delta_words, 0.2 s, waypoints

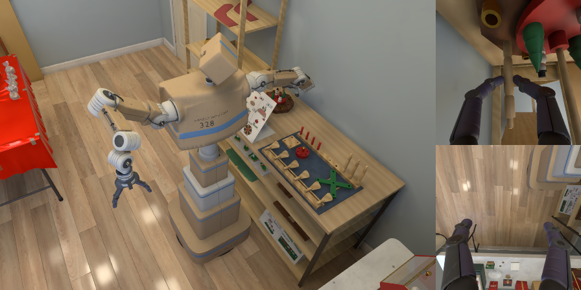R -330 1072 735, 0 100 0, 86 0 51, 126, tips 0 -74 146, 0 74 147. L 504 1302 1859, -34 61 71, -90 0 -43, 12, tips 0 15 146, 0 -14 146. Base. Camera 1417, 1 72 70, 100 -2 0

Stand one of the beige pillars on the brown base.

R right 0 tipaway 0i500500500 L right 0 close 12t500501500 B500500500
